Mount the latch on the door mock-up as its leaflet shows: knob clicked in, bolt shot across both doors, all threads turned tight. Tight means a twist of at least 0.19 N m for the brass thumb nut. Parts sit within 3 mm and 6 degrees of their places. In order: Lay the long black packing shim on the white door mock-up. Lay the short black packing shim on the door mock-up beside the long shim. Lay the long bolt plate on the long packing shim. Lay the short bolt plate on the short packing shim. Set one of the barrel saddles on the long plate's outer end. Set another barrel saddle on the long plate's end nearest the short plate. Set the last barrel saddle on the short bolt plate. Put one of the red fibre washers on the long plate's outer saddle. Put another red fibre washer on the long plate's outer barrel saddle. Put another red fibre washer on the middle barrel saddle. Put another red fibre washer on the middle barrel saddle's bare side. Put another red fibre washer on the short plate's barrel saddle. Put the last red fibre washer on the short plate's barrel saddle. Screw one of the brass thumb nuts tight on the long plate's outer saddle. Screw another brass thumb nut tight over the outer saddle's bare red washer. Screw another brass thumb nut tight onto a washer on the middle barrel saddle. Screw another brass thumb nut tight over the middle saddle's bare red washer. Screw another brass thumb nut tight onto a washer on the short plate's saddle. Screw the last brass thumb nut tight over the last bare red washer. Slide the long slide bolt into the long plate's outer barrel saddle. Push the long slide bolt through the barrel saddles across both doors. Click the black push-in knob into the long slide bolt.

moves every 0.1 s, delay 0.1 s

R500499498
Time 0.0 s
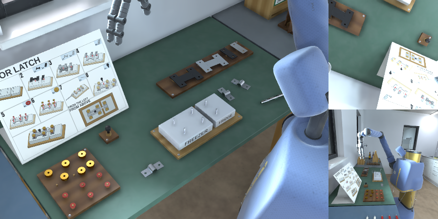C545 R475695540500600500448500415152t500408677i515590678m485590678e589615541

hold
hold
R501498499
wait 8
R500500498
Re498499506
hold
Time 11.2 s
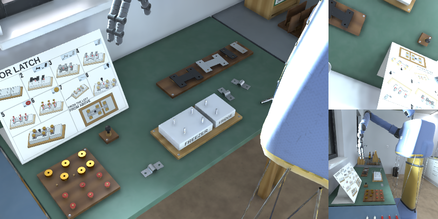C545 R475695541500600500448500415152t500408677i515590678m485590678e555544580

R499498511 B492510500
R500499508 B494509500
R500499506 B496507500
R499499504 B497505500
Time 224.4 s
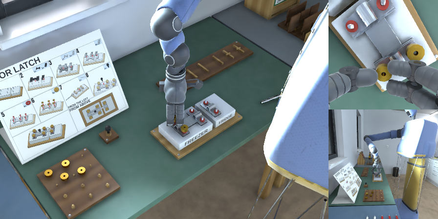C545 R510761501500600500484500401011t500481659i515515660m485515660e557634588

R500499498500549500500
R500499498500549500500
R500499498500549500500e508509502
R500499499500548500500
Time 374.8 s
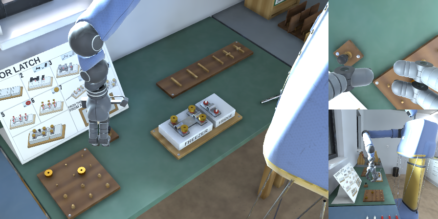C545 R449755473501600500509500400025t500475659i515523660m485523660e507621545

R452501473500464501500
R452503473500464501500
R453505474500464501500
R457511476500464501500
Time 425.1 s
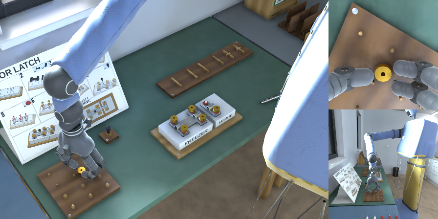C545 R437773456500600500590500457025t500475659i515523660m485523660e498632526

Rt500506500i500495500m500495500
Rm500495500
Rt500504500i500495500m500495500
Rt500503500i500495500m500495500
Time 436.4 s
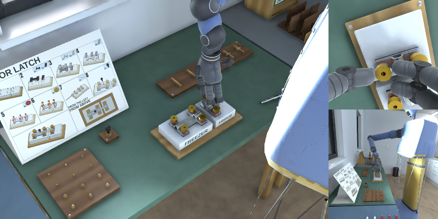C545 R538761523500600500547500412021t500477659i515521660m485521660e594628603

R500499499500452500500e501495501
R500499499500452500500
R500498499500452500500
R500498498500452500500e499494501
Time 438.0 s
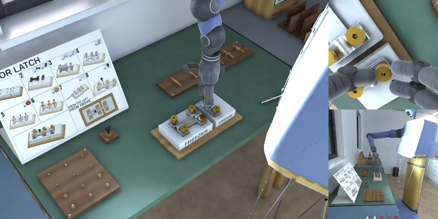C545 R538761523500600500482500598018t500479659i515519660m485520660e585618602

R500498498500479500500
R500498499500494500500t500504500i500495500m500495500
R500499499500499500500t500499499i500498500m500498500
R500499499500509500500t500502498i500499499m500499499e503499501
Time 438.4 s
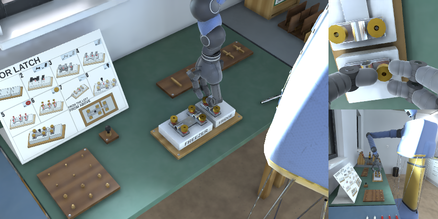C545 R538761523500600500455500589013t500481660i515516661m485516661e585618602

R500499499500528500500t500504497i500497498m500497498
R500499499500543500500t500506497i500496498m500496498
R501499499500548500500i500497498m500496498e510507502
R501499499500548500500t500506497i500496498
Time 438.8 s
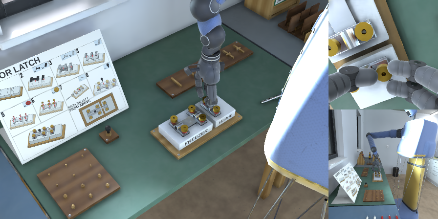C545 R538761523500600500498500600011t500481659i515515660m485516660e587620602

R501499499500549500500m500495498e507504501
R501499499500549500500
R501499498500548500500
R501499498500548500500
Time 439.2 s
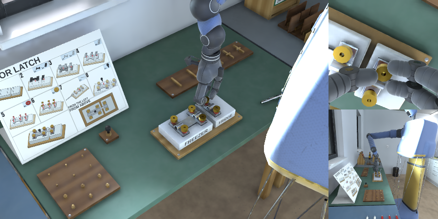C545 R538761523500600500563500577011t500481659i515515660m485515660e589622603

R501499498500549500500e507507500
R501499498500549500500
R501499498500549500500
R501499498500549500500e506505500
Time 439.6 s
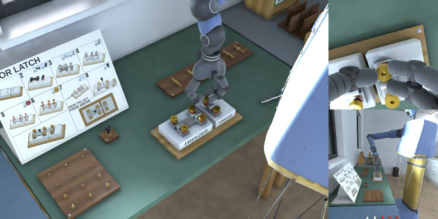C545 R538761523500600500599500517011t500481659i515515660m485515660e592625603

R501499498500548500500
R501499498500548499500
R501499498500549499500e505506500
R501499498500549500500
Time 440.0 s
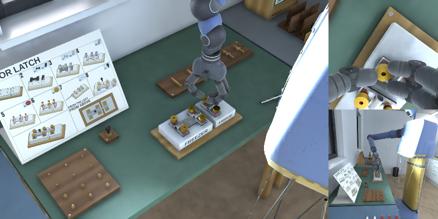C545 R538761523500600500586500449011t500481659i515515660m485515660e593627603

R501499497500549500500
R501499498500549500500e506505500
R500499498500548500500
R500499498500548500500
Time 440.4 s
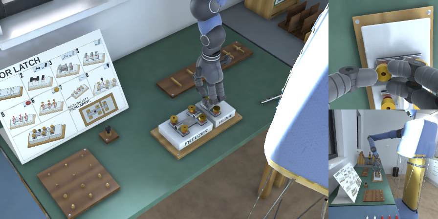C545 R538761523500600500531500405011t500481659i515515660m485515660e594630603

R500499498500549500500e507505501
R500499498500549500500
R500499498500549500500e507504501
R500499498499549500500
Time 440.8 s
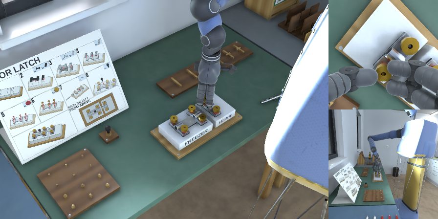C545 R538761523500600501461500408011t500481659i515515660m485515660e596632603

R500499498499549500500e508504500
R500499498500548500500
R500499498500548500500
R500499498500549500500e507504501
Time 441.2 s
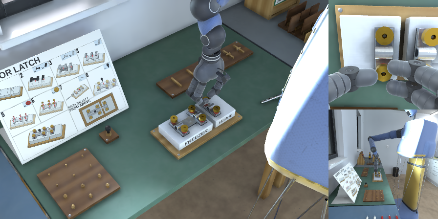C545 R538761523500600500411500455011t500481659i515515660m485515660e598634602

R500499498500549500500
R500499499500549500500
R500499499500549500500e507504500
R500499499500542500500t500504498i500498499m500497498
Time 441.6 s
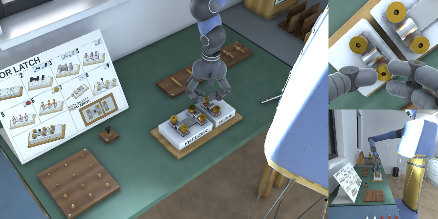C545 R538761523500600500403500525011t500481659i515515660m485515660e599636602

R500499499500525500500t500501500i500499500m500499500
Rt500499500i500501500m500501500
Rt500497500i500503500m500503500
Rt500496500i500504500m500504500
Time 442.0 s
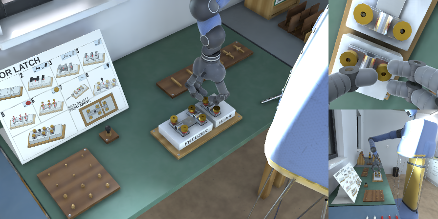C545 R538761523500600500416500554012t500481659i515515660m485515660e599637602

Ri500506500m500505500
hold
hold
R501499498500481500500
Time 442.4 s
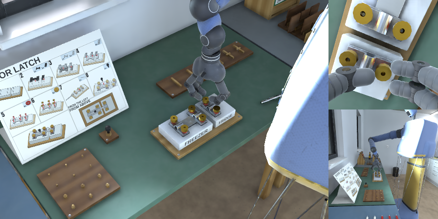C545 R538761523500600500416500554021t500477659i515520660m485520660e599637602

R501499498500461500500e500495501
R500498499500452500500
R499498499501451501500
R500499499500451501500t500501500e500494500
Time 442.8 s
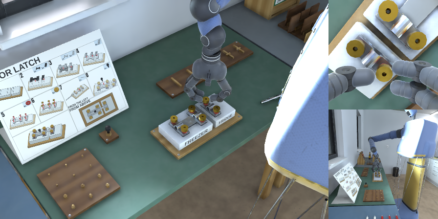C545 R538761523500600500400500503021t500477659i515521660m485521661e599635602

R501499499500451500500
R500498499500451500500
R500498498501452500500e499496501
R500499498501452500500
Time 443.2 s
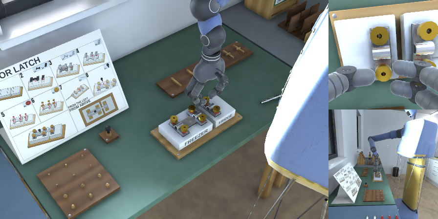C545 R538761523500600500423500436021t500478659i515521660m485521661e597633603

R500499499500451500500e500494501
R500499499500452500500
R501498499500452500500
R501499498501452500500e499494502
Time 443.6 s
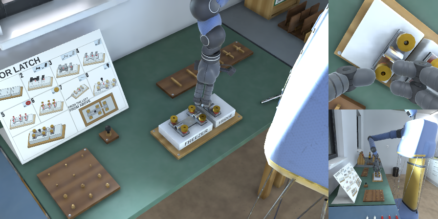C545 R538761523500600500483500401021t500478659i515521660m485521661e596631603

R500499499501451500500
R499498499500452500500
R501499499500451500500e501494501
R501499498500451500500
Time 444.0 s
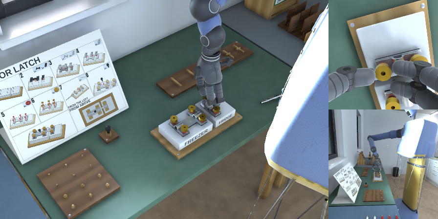C545 R538761523500600500551500414021t500478659i515521660m485521661e594629603

R500498498500451500500
R500498499500452500500e499493501
R500499499501452501500
R500499498501452501500
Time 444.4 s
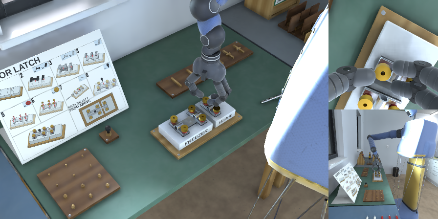C545 R538761523500600500595500468021t500478659i515521660m485521661e592626603

R501499498500451500500e500494501
R500498499500451500500
R500498499500452500500
R501499499501452500500e498495500
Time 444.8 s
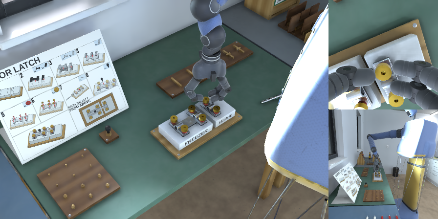C545 R538761523500600500592500539021t500478659i515521660m485521661e590624603

R500499499501451500500
R499498499500452500500e497492500
R500499498500452500500t500501499i500499500m500499499
R501499498500451500500t500503498i500498499m500497498e499493501
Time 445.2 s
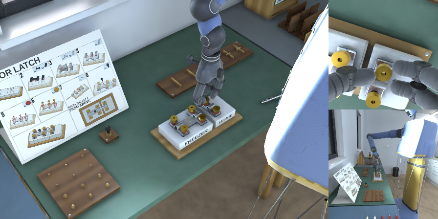C545 R538761523500600500545500589021t500478659i515521660m485521660e587621602

R501499499500451500500t500501499i500499499m500499499
R500498499500451500500t500502499i500498499m500498499
R500499499500453500500t500501501i500498501m500499501e497492500
R500499498500468500500t500503501i500496501m500496501
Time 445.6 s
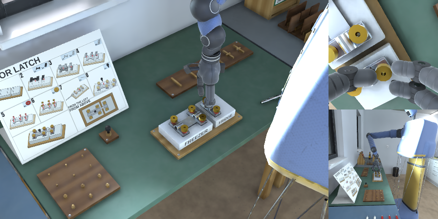C545 R538761523500600500475500597017t500480658i515520659m485519659e585618602

R500498498500486500500t500503501i500496501
R501499499t500503501i500495500m500495500
R501499499500501500500t500504500i500495500m500500499
R501499499500516500500i500498500m500501500
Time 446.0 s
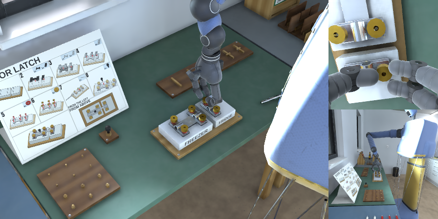C545 R538761523500600500456500590010t500483658i515516660m485516660e585617602

R501499498500535500500t500504500i500500499
R501499498500546500500t500504500
R501499499500549500500e507506500
R501499499500549500500t500503500
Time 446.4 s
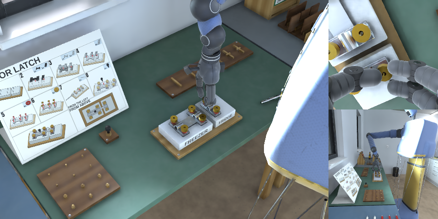C545 R538761523500600500505500600006t500488658i515515660m485517660e587620602

R501500499500549500500t500503500
R500500499500549500500t500499500m500499500e507507500
R499499499500549500500t500500499i500498500m500497499
R500499499500549500500t500502498i500496499m500495498
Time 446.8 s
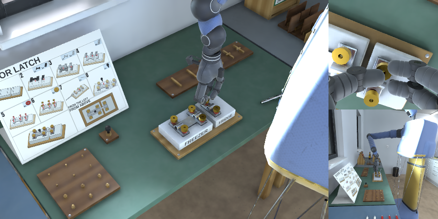C545 R538761523500600500569500572003t500490658i515515659m485517660e589622603

R501499499500549500500m500495498e508507500
R500499499500549500500i500497499
R500499498500549499500t500502499i500498499
R500499498500545499500t500498502i500500501m500500501e505506500
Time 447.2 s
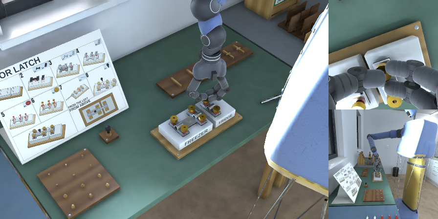C545 R538761523500600500600500509000t500492656i515511659m485512658e592626603

R500499498501528500500t500500503i500497502m500497502
R500499499
R500499499500501500500i500496501m500496501
Rt500500499i500499500m500499500
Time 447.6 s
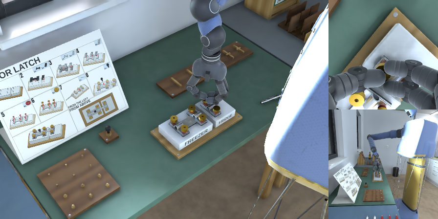C545 R538761523500600500597500475000t500492658i515509660m485510660e592626603

Rt500502499i500498499m500498499
R500499499500500500500t500505498i500497498m500497498
Rt500505498i500496498
Rm500497498
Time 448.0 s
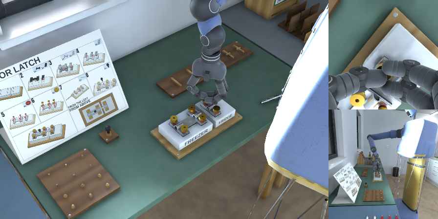C545 R538761523500600500597500475000t500495657i515507659m485508659e592626603

Rm500497499
Rt500502499
Rm500498499
Rt500499500i500499500m500499500
Ri500500501m500501500
hold
Ri500499500m500500499
Rt500502499i500498499m500498499
Rt500504498i500497498m500497499
Rt500501499i500500499m500499500
Rt500493501i500507500m500506501
Rt500485502i500513501m500512501
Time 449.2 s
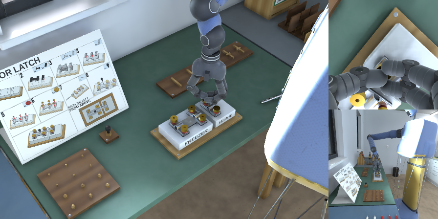C545 R538761523500600500597500475000t500493657i515508659m485508659e592626603

Rt500484502i500513501m500513501
Rt500487502
Rt500492501i500505500
Rt500495500
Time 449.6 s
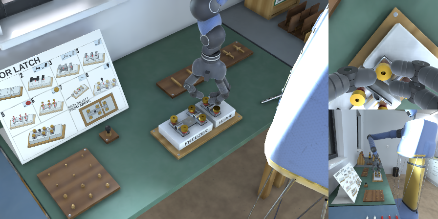C545 R538761523500600500597500475021t500477659i515520660m485520660e592626603

Rt500500499
hold
Rt500502500
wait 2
R501498499500480500500
R501498499501460500500
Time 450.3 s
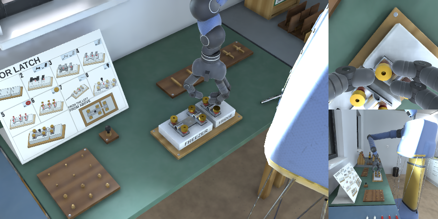C545 R538761523500600500598500478021t500477659i515521660m485521660e592626603

R500499498501451500500e497494501
R500499498500450500500
R500499499500450500500e499492501
R501499499500450500500
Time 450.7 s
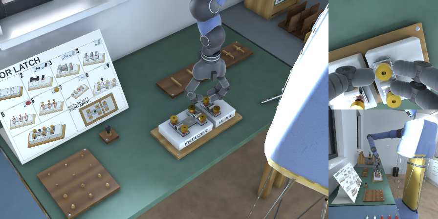C545 R538761523500600500588500547021t500477659i515521660m485521660e590623603

R500498499500450500500
R500498499500451500500t500501500i500499500m500499500e500494501
R500499499500451500500t500502499m500498499
R500499498500450500500t500503498i500497499m500497498e497493500
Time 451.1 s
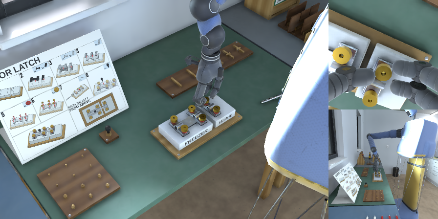C545 R538761523500600500535500594021t500478659i515521660m485520660e588621602

R500499498500450500500t500501499i500499499m500499499
R500498498500450501500t500502499i500498499m500498499e498491500
R501499499500459501500t500503501i500496501m500496501
R502499499500478500500
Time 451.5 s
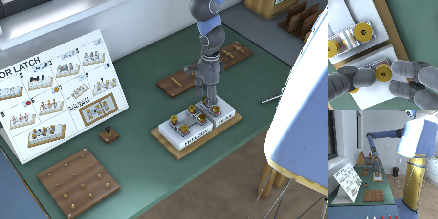C545 R538761523500600500465500594016t500480657i515519659m485518659e585618602

R501500498t500503501i500496501m500496501
Rt500503501i500499500m500495500
R500499498500509500500t500503501m500495500
R500500498500528500500t500503500i500500499m500494499
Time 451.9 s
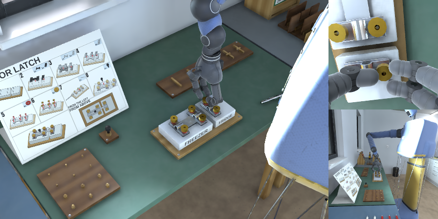C545 R538761523500600500455500589010t500484658i515517661m485515661e585618602

R500500498500543500500t500504500m500494499
R500500498500549500500t500499500i500499499m500498498e507508500
R500500498500550500500t500500499i500498499m500497497
R500500498500550500500t500502499i500496499m500495497
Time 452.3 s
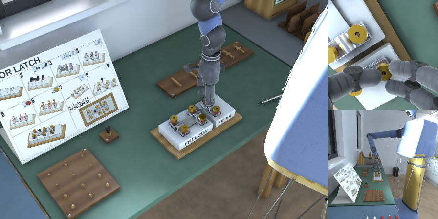C545 R538761523500600500513500599006t500486658i515516660m485514661e588621602

R500499498500550500500t500503498i500496498e507507500
R500499498500549500500m500494497
R500499498500550500500
R500499498500550500500i500497499e506505500
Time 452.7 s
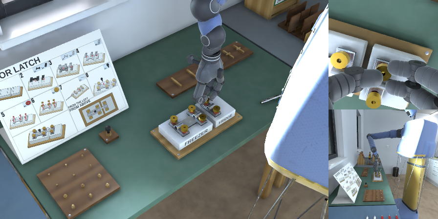C545 R538761523500600500575500566003t500488656i515514659m485513660e591624603

R499498497500548500500t500501500i500496499m500495497
R499498497500531500500
Rt500501500
hold
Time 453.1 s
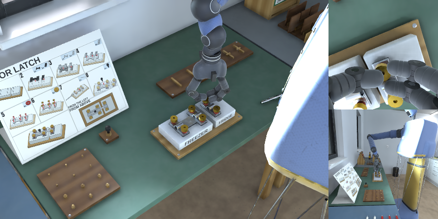C545 R539761523500600500598500518001t500489656i515514659m485512660e592625603

R500499499m500495498
hold
hold
Rm500496498
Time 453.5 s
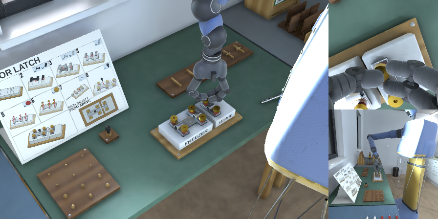C545 R539761523500600500598500518000t500490656i515512659m485511660e592625603

hold
R500499499
hold
Rt500502500i500497499m500495498
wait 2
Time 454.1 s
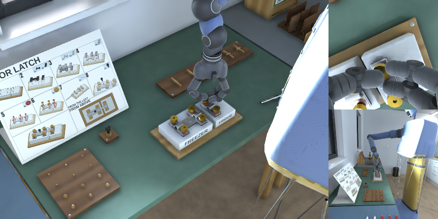C545 R539761523500600500598500518000t500490656i515511659m485510660e592625603

Rt500499500i500499499m500497498
Rt500494502i500503501m500503500
Rt500488503i500508501m500509500
Rt500487504i500510502m500511501
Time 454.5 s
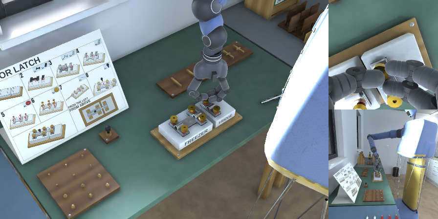C545 R539761523500600500598500518003t500487656i515513659m485512660e592625603

Rt500488503
Rt500490502m500505500
Rt500492502
Rt500493503
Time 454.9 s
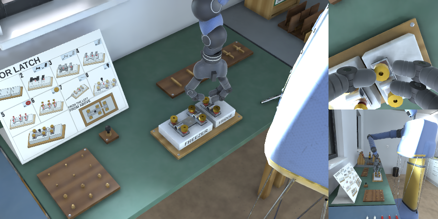C545 R539761523499600500598501518021t500477657i515521660m485521660e592625603

hold
Rt500501500
Rt500504499
hold
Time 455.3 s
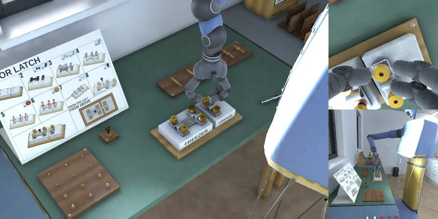C545 R539762523500600500598500518024t500474659i515521660m485521660e592625603

Rt500503499
R500498498500490500500
R499498498500471500500
R499498498501457500500e497494501
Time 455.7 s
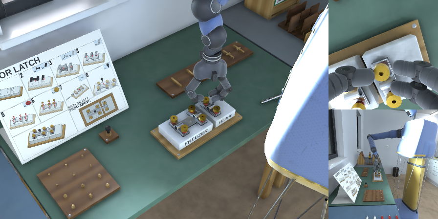C545 R539761523500600499593500536021t500477658i515521660m485521660e592625603

R500499499501453500500
R500499499500452500500
R500499499500452500500e499493501
R501498499500452501500t500501500i500499500m500499500
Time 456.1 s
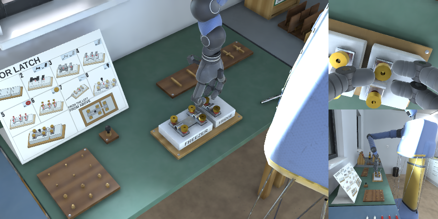C545 R539761523500600500548500588021t500477658i515521660m485521660e589622603

R501498499500452501500t500504498i500496498m500497499
R501499498500452500500t500501499i500498499m500499499e498494500
R500499498501452500500t500504498i500496498m500496498
R499499499501463500500t500498501i500496501m500496501
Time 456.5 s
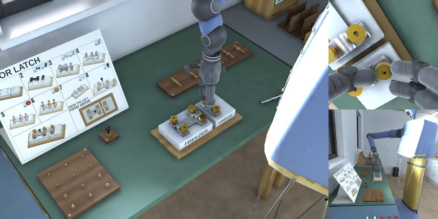C545 R539761523500600500480500598017t500479657i515519659m485519659e587620602

R498499498500481500500i500501501
Rm500497501
Rt500499501m500495500
Rt500504499i500496499m500498499
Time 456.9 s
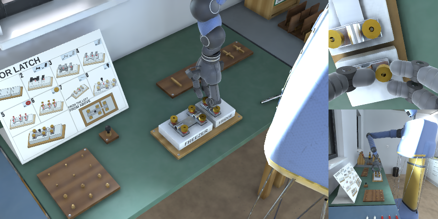C545 R538761523500600500464500593017t500478658i515519660m485516660e586619602

Rt500510495i500490496m500493496
R500499498500511500500t500516491i500485493m500488493e503500501
R500499498500530500500t500515491m500487492
R500498498500543500500t500513493i500490495m500489494
